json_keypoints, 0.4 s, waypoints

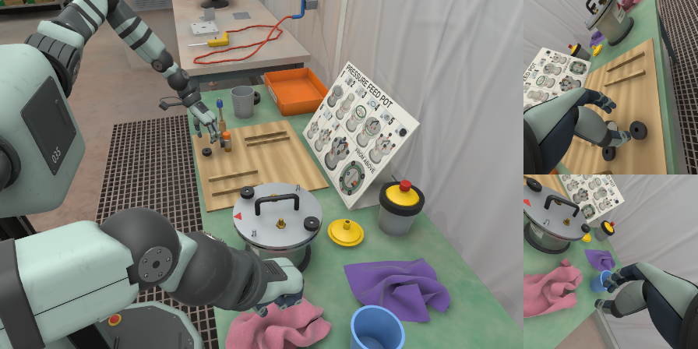R 468 -312 260, 0 0 -100, 91 42 0, 22, tips 13 22 105, 20 56 105, 5 56 105, -8 34 56. L 365 416 87, -1 1 -100, -75 66 1, 44, tips 13 -11 105, 20 -67 105, 6 -68 105, -8 -34 55. Camera 427 -577 719, 9 77 -63, 99 -14 -3
{"right": {"points": [468.5, -311.8, 379.6, 449.5, -320.6, 259.6, 487.4, -302.8, 259.6], "thumb": [12.6, 21.9, 104.7], "index": [19.6, 56.4, 105.2], "middle": [5.3, 56.4, 105.4], "ring": [-8.5, 33.7, 55.6]}, "left": {"points": [365.9, 415.6, 207.4, 340.4, 437.4, 87.8, 388.8, 395.2, 87.0], "thumb": [12.8, -11.0, 104.8], "index": [19.6, -67.5, 105.3], "middle": [5.7, -68.0, 104.8], "ring": [-8.2, -33.6, 55.2]}}

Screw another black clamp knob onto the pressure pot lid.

{"right": {"points": [469.1, -312.0, 379.3, 449.9, -320.7, 259.4, 488.1, -302.9, 259.3], "thumb": [12.7, 21.5, 104.8], "middle": [5.3, 55.8, 105.4], "ring": [-8.6, 33.7, 55.8]}, "left": {"points": [360.8, 419.5, 180.6, 335.3, 441.1, 61.0, 384.0, 399.1, 60.3], "thumb": [12.9, -12.5, 104.4], "index": [19.6, -66.5, 105.3], "middle": [5.7, -66.6, 104.8], "ring": [-8.2, -33.6, 55.3]}}
